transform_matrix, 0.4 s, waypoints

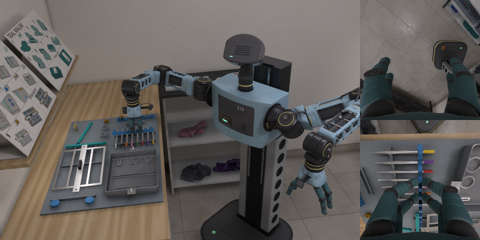R 373 -391 93, 0 -1 -100, 61 79 -1, 2, tips 19 -8 130, 19 10 131, -19 10 131, -19 -8 131. L 252 440 111, 0 0 -100, 0 -100 0, 112, tips 19 66 131, 19 -66 131, -19 -66 131, -19 66 131. Base. Camera 1131 837 980, -55 -66 -51, -74 67 -6
right matrix: -0.794 0.608 0.001 0.373 0.608 0.794 -0.008 -0.391 -0.006 -0.006 -1.000 0.093; gripper: 0.002; thumb: 0.019 -0.008 0.130; index: 0.019 0.010 0.131; middle: -0.019 0.010 0.131; ring: -0.019 -0.008 0.131
left matrix: 1.000 0.001 -0.001 0.252 0.001 -1.000 0.001 0.440 -0.001 -0.001 -1.000 0.111; gripper: 0.112; thumb: 0.019 0.066 0.131; index: 0.019 -0.066 0.131; middle: -0.019 -0.066 0.131; ring: -0.019 0.066 0.131
base: 0.000 0.000 0.000

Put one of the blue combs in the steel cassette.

right matrix: -0.794 0.608 0.008 0.472 0.608 0.794 -0.006 -0.260 -0.010 0.000 -1.000 0.101; gripper: 0.000; thumb: 0.019 0.009 0.121; index: 0.019 -0.018 0.114; middle: -0.019 -0.018 0.114; ring: -0.019 0.017 0.115
left matrix: 1.000 0.001 -0.001 0.252 0.001 -1.000 -0.002 0.441 -0.001 0.002 -1.000 0.111
